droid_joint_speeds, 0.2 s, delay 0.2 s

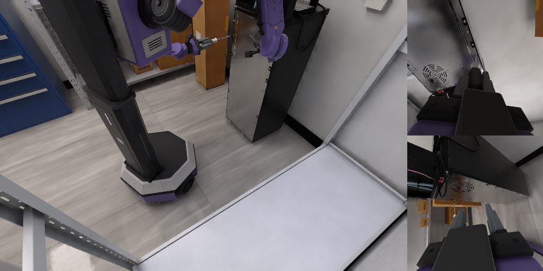R joints 145 25 -45 123 -100 76 57, 440 -445 895, 80 32 -50, -21 -64 -74, 47. L joints 23 22 119 84 -90 36 75, 591 2 768, 92 -39 1, 33 80 51, 29. Torso joints 698. Base. Camera -403 -727 1312, 51 41 -76, 60 -80 -3

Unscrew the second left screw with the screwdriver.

[0.00, 0.00, 0.00, 0.00, 0.00, 0.00, 0.00, 0.50, 0.02, 0.02, -0.01, 0.02, 0.06, -0.04, -1.93, 0.79, 0.000, 0.000, 0.000, 0.00]
